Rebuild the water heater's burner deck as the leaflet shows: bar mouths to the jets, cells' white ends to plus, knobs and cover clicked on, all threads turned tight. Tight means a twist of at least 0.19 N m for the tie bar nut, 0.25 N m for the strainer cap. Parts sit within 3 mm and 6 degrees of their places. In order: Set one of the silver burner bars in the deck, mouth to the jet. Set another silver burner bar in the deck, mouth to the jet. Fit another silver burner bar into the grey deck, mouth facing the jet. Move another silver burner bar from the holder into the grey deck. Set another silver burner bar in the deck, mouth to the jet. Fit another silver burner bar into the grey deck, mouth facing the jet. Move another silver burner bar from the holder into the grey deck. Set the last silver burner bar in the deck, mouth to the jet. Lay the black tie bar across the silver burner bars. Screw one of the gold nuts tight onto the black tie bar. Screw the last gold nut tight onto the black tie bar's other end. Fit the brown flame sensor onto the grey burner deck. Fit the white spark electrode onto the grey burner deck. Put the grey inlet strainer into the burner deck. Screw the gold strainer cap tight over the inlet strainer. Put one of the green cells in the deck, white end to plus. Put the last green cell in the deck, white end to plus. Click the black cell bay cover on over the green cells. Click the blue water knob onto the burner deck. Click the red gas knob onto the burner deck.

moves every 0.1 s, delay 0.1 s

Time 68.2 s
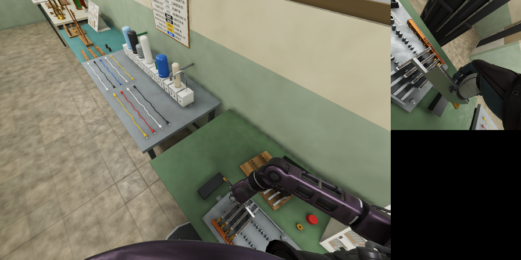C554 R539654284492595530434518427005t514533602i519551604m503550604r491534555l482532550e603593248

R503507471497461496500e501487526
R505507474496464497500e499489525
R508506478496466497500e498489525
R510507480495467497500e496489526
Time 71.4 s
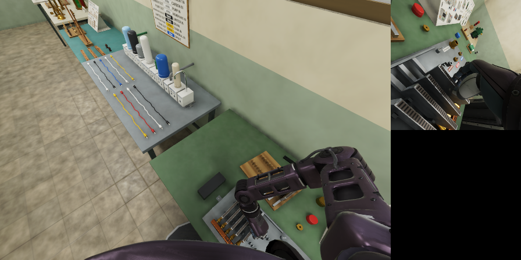C554 R556678260487597480571495430005t514533602i519551604m503550604r491534555l482532550e586588285

R500505500501500499500
R498506499502500497500
R497505498503500496500
R497505498503500496500
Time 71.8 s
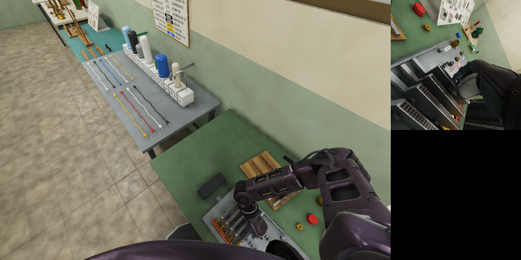C554 R556680260490598482571494430005t514533602i519551604m503550604r491534555l482532550e584589285

R497504498503500497500
hold
hold
hold
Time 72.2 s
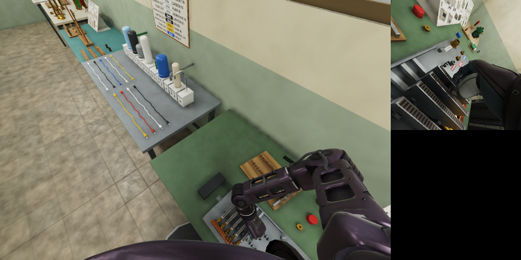C554 R555681260493598484571494430005t514534602i519551604m503550604r491534555l482532550e583591285

R499501499t500506498i500497499m500497499
Rt500501500i500499500m500499500
Rt500499500i500501500m500501500
R499499500
R499494500
R498487500500501501500
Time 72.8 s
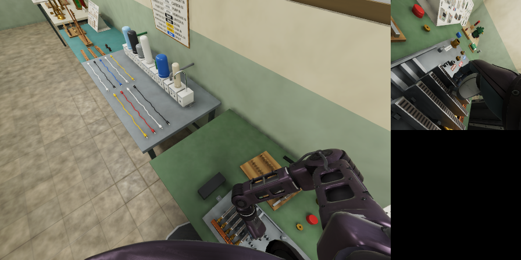C554 R555681260493598484571494430008t514532603i519552604m503551604r491534555l482532550e583590285

R494482502501504503500
R489480506501508506500
R479485512503515512500t500497500i500499500m501501500
R470490518505522518500t499495502i501500501m502502501
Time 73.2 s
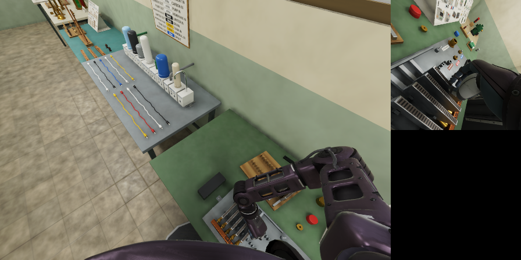C554 R553675261486598486566499425007t514532602i519552604m503551604r491534555l482532550e588585284

R464494523508529523500t499494502i501501501
R463495527510533524500e523493479
R467497529512535523500e521496477
R472498531513536521500t500498500m501501500
